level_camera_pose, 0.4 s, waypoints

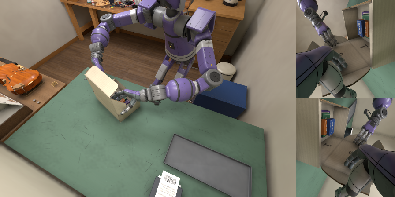R -337 589 569, -54 39 -75, 81 0 -59, 63, tips 15 6 125, 21 84 125, 4 85 126, -12 85 121. L -149 588 386, -73 39 -56, 61 0 -79, 62, tips 15 -7 124, 21 -84 126, 4 -84 126, -12 -83 122. Base. Camera 747, 0 80 60, 100 0 0
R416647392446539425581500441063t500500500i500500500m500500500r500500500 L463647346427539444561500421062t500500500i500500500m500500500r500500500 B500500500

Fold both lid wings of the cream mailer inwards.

R418647392436539434572500430060t500503500m500500499r500501500 L462647349436539434572500430060t500498500i500499500m500499500r500498500
